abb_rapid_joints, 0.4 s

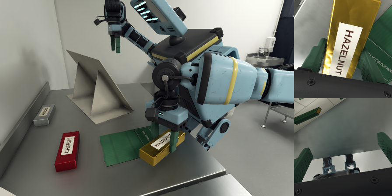R joints 158 35 -88 102 -53 105 -107, 406 -147 271, 0 0 -100, 0 -100 0, 110. L joints -3 100 41 121 101 -92 63, 395 415 62, 0 0 -100, 43 -90 0, 52. Torso joints 370. Base. Camera 596 773 371, -35 -86 -38, -93 37 1
T_ROB_R: MoveAbsJ [158.2,35.1,-88.4,102.3,-53.1,105.2,-107.2], vmax, fine, tool0;
T_ROB_R: g_MoveTo 110.0;
T_ROB_L: MoveAbsJ [-3.0,100.1,40.7,120.8,100.9,-91.9,62.7], vmax, fine, tool0;
T_ROB_L: g_MoveTo 52.4;
Set_torso [369.7];
Set_base [0.0,0.0,0.0];

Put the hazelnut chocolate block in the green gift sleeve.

T_ROB_R: MoveAbsJ [158.2,35.2,-88.4,102.4,-53.2,105.2,-107.2], vmax, fine, tool0;
T_ROB_L: MoveAbsJ [-6.7,118.6,43.0,122.9,110.8,-79.7,111.9], vmax, fine, tool0;
T_ROB_L: g_MoveTo 49.9;
Set_base [-0.1,0.1,0.0];
